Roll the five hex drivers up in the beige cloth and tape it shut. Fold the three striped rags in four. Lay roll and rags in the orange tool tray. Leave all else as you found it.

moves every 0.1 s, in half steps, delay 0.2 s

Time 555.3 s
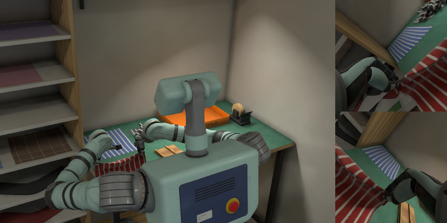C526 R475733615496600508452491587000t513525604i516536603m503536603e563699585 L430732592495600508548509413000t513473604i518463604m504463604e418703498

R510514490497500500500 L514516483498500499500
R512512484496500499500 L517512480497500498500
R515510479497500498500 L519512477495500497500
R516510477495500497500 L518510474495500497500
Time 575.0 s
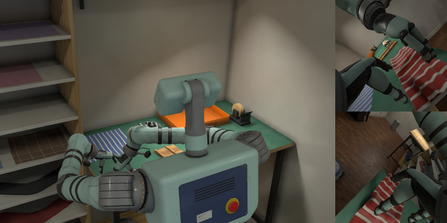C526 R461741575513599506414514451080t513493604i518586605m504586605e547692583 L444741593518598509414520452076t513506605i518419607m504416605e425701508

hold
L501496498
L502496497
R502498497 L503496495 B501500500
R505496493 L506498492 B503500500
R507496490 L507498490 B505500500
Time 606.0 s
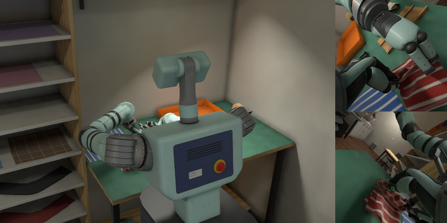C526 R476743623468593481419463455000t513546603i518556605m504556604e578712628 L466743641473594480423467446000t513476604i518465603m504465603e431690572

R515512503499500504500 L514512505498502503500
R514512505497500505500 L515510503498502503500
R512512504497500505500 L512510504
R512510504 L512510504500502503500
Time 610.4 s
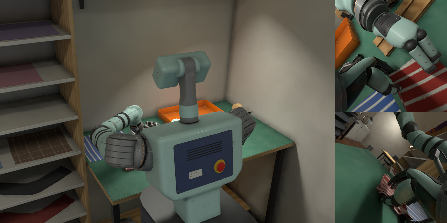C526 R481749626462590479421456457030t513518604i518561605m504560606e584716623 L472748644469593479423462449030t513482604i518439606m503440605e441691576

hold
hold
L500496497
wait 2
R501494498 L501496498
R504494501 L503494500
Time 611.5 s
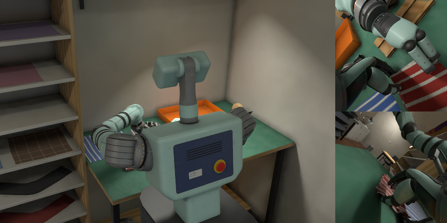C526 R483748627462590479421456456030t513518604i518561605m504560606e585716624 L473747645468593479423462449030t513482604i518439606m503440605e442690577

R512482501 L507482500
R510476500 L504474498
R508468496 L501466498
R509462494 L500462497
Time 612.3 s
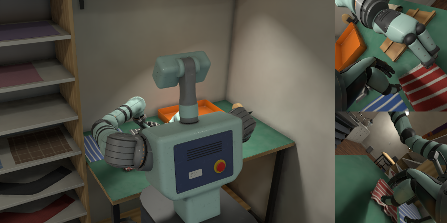C526 R487736627462590479421456456030t513518604i518561605m504560606e590710627 L475736646469593479423462449030t513482604i518439606m503440605e441685578

L500488497
R500494497
hold
hold
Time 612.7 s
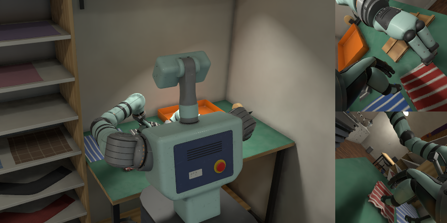C526 R488734627462590479421456456030t513518604i518561605m504560606e591709627 L475734646469593479423462449030t513482604i518439606m503440605e441683578

R497496500500504500500t500497500i500503500m500503499 L492496494501496498500t500502500i500498500m500497500
R497496505502512497500t500495500i500505500m500505499 L484494491503490495500t500505500i500495500m500495500
R495496511505520493500m500505500 L474492489505482493500
R491494516506528492500 L465492487505476493500t500503500
R489492519504532491500 L460492487507474493500
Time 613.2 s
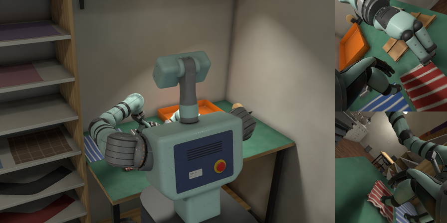C526 R488734628462591482418458461037t513515604i518564605m504564605e592708628 L473734645472594479425465444036t513485604i518436606m503436605e436684576

R491492520503534490500 L456492486509472491500
R491492520503534490500 L456492486509470491500
R489494519503532490500 L459492486507472493500
R491494520503534490500 L459490486507472493500
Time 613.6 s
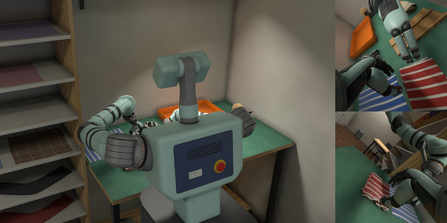C526 R486733634466594493408465481040t513513604i518566605m504566605e593704630 L464733643482596480437473428040t513487604i518434606m503435605e425686569

R491492520503534490500 L458492487509472494500
R491492520500534490500 L458492487509472494500
R488494521500534490500 L459494486509470494500
R483494520500534490500 L459496486510470497500
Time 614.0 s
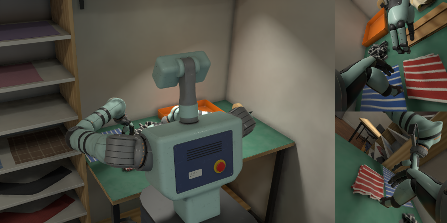C526 R484733639473596502404473505040t513513604i518566605m504566605e590703631 L455731641490598483453481414040t513487604i518434606m503435605e416687561

R482498519499534492500 L460498487508470499500
R480500518499534492500 L462502488507468500500
R477502518497534493500 L463504491506466502500
R473504518497534493500 L460506491508466503500
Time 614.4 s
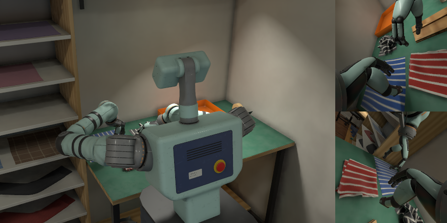C526 R480733644481598506407480530040t513513604i518566605m504566605e582705632 L446731638496599488474488404040t513487604i518434606m503435605e410688554

R473506518497534493500 L460508491508466503500
R474506516497534493500 L463506491507466505500
R474504516497534493500 L463506491505466503500
R474504516496534495500 L463506491507466505500
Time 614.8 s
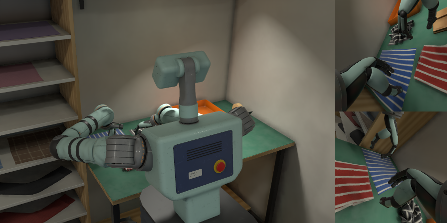C526 R475734649488599507417486554040t513513604i518566605m504566605e571707631 L437733637497600493501493400040t513487604i518434606m503435605e407689549

R474506516496534495500 L464508492505466506500
R475506519496534495500 L464508492504466505500
R475506519495532494500 L463506491505466506500
R476504517493532495500 L464506492505466506500
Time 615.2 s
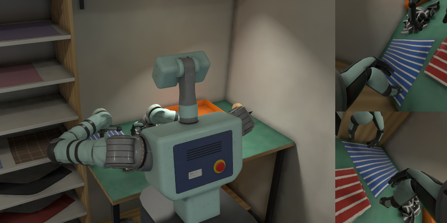C526 R469736653495600506434492574040t513513604i518566605m504566605e559708629 L429736636495600496527497404040t513487604i518434606m503435605e406690546

R478504514495530497500 L469506492503470507500
R485504511497522498500 L477504494501478506500e502500504
R490500507498514499500 L486500495502484504500e502498504
R496498502500508500500 L492498497
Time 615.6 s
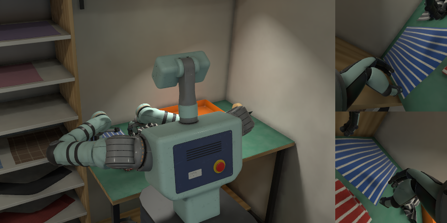C526 R463738657499600502452498588040t513513604i518566605m504566605e548707627 L421738634492600497549501413040t513487604i518434606m503435605e406691546

hold
hold
hold
hold
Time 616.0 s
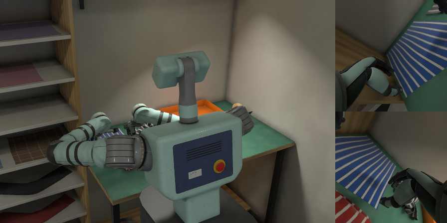C526 R462738658500600502457498590040t513513604i518566605m504566605e546707626 L419738634491600498554503416040t513487604i518434606m503435605e406691546

hold
R503496500 L506496499
R504496501
L503496500
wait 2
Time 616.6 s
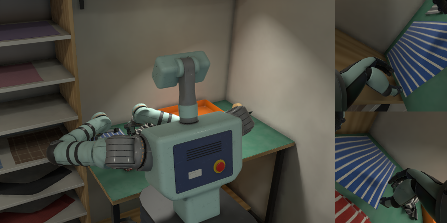C526 R463738658500600502457498590040t513513604i518566605m504566605e547707626 L419738634491600498554503416040t513487604i518434606m503435605e407691546

R502502501 L500502500
R502508501 L499510502
R500518503 L496518502499500502500
R499526504 L495526504
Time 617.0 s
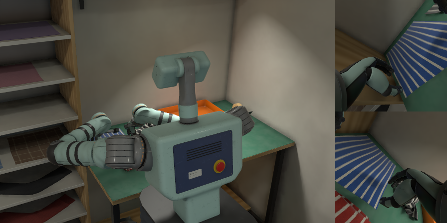C526 R462739658500600502457498590040t513513604i518566605m504566605e547707626 L419739634491600498554503416040t513487604i518434606m503435605e407692546

R499530504 L495530504499500502500
R501528506 L493530503
R500524503 L496524502
R502520501 L499518502
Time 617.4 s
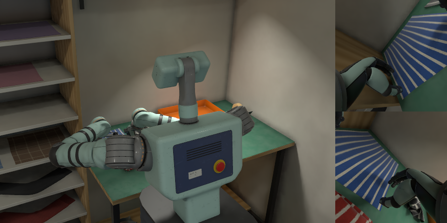C526 R462746660500600502457498590040t513513604i518566605m504566605e546708625 L417746635490599496554502416040t513487604i518434606m503435605e409695547

R503514500 L500514500
R501510498 L501510498
R501504498 L501504498
R501502498 L501502498
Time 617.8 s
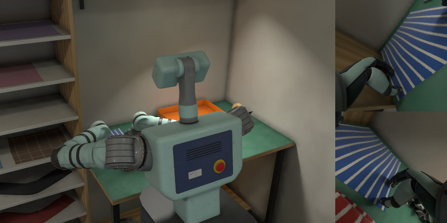C526 R462751660500600502457498590040t513513604i518566605m504566605e546709624 L417751636490599496554502416040t513487604i518434606m503435605e410697547

hold
hold
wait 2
R503500500 L501500498
R503502500
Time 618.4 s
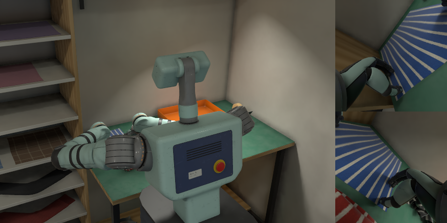C526 R462751660500600502457498590040t513513604i518566605m504566605e546709624 L417751636490599497554502416040t513487604i518434606m503435605e410697547

R501502498500502500500 L501500498
R501504498
L501502498
hold
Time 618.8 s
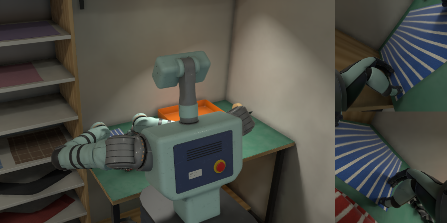C526 R462752660499600502458498591040t512513604i518566605m504566605e546710624 L417751636490599497554502416040t513487604i518434606m503435605e410697547

hold
Rt500505500i500495500m500495500 Lt500495501i500506500m500505500
hold
Rm500495500 Lt500495500i500506500m500505500
Ri500496500m500495500 Lt500494500i500507500m500505500
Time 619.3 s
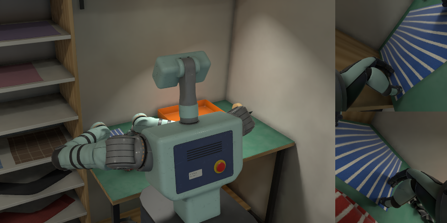C526 R462752660500600502458498591036t512514604i518562605m504564605e546710624 L417751636490599496554502416035t512486605i518438606m503438605e410697547

Rt500505500i500496500m500495500 Lt500494500i500507500m500505500
Rt500501500i500496500m500494500 Li500507500m500505500
Rt501500500i500496500 Lt500498499i500507499m500505500
Ri500496500m500494499 Li500507499m500505500
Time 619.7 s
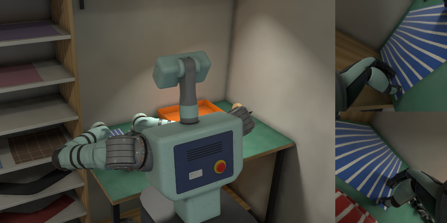C526 R462752660499600502458498591032t512514604i518558605m504560606e546710624 L417751636490599496554502416027t512485605i518445606m503444605e410697547

Ri500496500m500499499 Li500507500m500505500
R503502500i500496500 Li500505500m500505500
Ri500496500 Li500506500m500505500
Rt500501500i500496500 Li500508499m500506500
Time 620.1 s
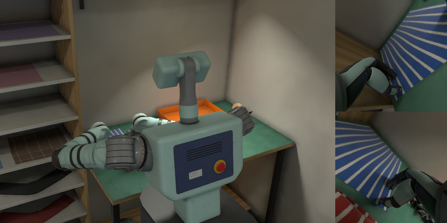C526 R462752660500600502458498591029t513513604i518553605m504558605e546710624 L417751636490599497554502416021t512485604i518451606m503450606e410697547

Ri500496500 Li500502499m500506500
Ri500496500 Li499501499m500506500
Ri500495500 L502504497i499501498m500506499
R503504500i500495500 Lt500496500i500504499m500501499
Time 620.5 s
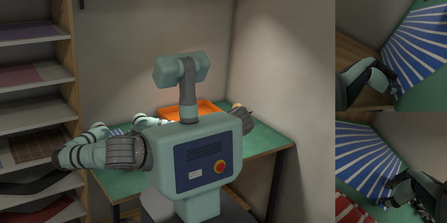C526 R462752660500600501458499591027t512513604i518548605m504558605e546710624 L417751636490599497554503416014t512483604i518456606m503457606e410697547

Ri500495500 L501504498t501492499i500509497m500501499
R501502498i500494499 Lt501488498i499512496m500501499
Ri500493498 Lt501489498i499511496m500503499
R501504498t500504500i499496499 Lt501489498i499506497
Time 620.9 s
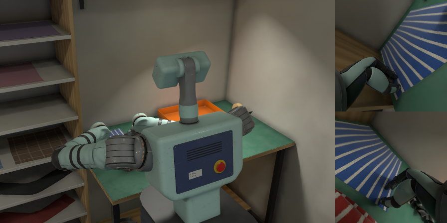C526 R462752660499600502458498591026t513513604i518545606m504558605e546710624 L417752636490599497554503416008t512480604i518459605m503459605e410697547

Rt501508500i499497499m500498500 Lm500503500
R500498500t501512498i499496498m500497499 L500498500m500502500
Rt501513498i500495498m500496499 Lt501492499
Ri500496498
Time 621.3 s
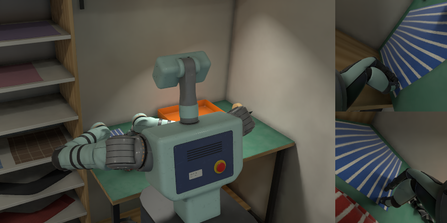C526 R462752660500600501458499591020t512515604i517539605m504557605e546710624 L417752635490599496554502416000t512475603i517466602m503463604e410697547

Rm500498500 Li500502499
Rt500504499i500498499m500498500 Lm500501499
Rm500498500
Rt500504500i499497499m500498500 Lt502494498
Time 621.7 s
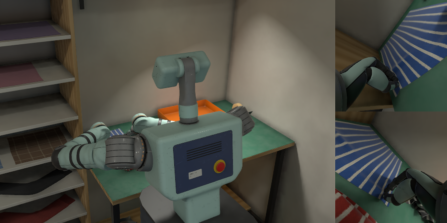C526 R462752660500600502458498591005t513526603i518535603m504553604e546710624 L417752636490599496554502416000t512473604i517465603m503464603e410697547

Rm500498500
R503494500m500498500 L500496500
R502492501t501505499m500497500 L500492500
R500490500 L502490501
R500490500t501506499 L502490501t501495499
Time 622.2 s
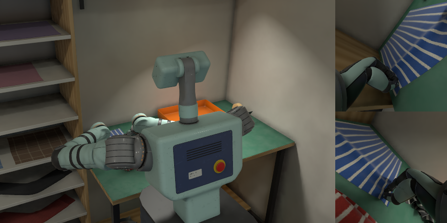C526 R462751660500600502458498591004t512527603i517535603m504551604e546709624 L416751636490599496554502416000t512472603i517465603m503464603e410697547

R500490500m500499500 L502488501
R501490498t500502501i501503501m500499501 L500490500
Rt500503501i501506502m500497501 L501494498t501498500i500498501m500496501
R503496500t500504501m500497501 Lt501500500i500496501m500495501
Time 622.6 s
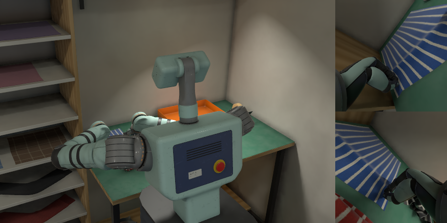C526 R461750661500600502458498591002t512528604i517535603m504549604e545709624 L416750636490599497554502416000t512472603i517465603m503464603e410697547

Rt501502500i501508502m500501500 Li500497501m500496501
R501496498t501496500i501516502m500508500 L500496500t501504500i500493502m500493502
R500496500t500490499i501519501m500512500 Lt500513501i501480504m500482503
Rt500484500i500520500m500513500 L502496501t500520501i500473502m500473501
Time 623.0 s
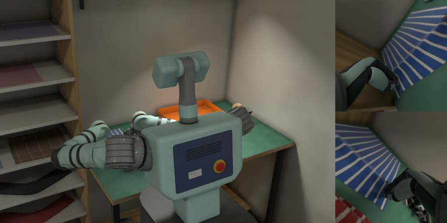C526 R461750661500600502458498591002t512529605i517540605m504548605e545709624 L416750636490599497554502416000t513472604i517461604m503460604e410696547

R502496501t500482500i500517500m500514500 Lt500518500i500475499m500474499
R502496501t500485500i500517500m500515500 Lt500511500i500483498
R502496501 L500496500500502500500
R500498500
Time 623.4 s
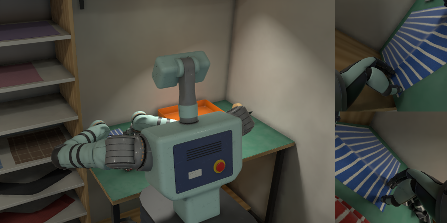C526 R461749661500600502458498591039t513512605i518564606m504564605e545708624 L416749637490599497554502416046t513491604i518434606m503432606e410696547

R500498500t500499500 L500496500
R502496501 L502496501
R502496501 L502496501501500498500
R500496503 L502496501
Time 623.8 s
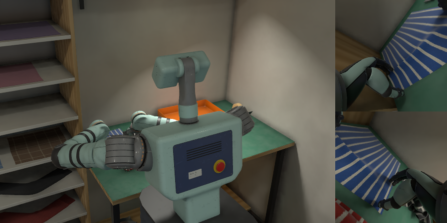C526 R461749662500600502458498591054t512506605i518573606m504572605e545708624 L416749637490599497553502415054t513494605i518428605m503427605e410696548

hold
R502496501 L502496501
R502496501
R502496501 L500496500
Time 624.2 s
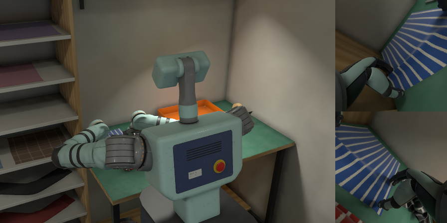C526 R460749663500600502458498591054t512506605i518573606m504572605e544708624 L416749638491600497553502415054t513494605i518428605m503427605e410696548

R502496501 L500496500500502500500
R500496503
L500496500
R500496500
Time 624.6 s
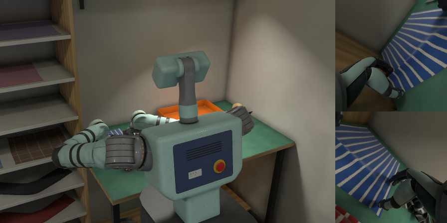C526 R460749663500600502458498591054t512506605i518573606m504572605e544707624 L415749638491600497552502415054t513494605i518428605m503427605e410696548

R500496500 L502494501
R502496501 L502494501
R502496501 L502496501
R502496501 L502498501
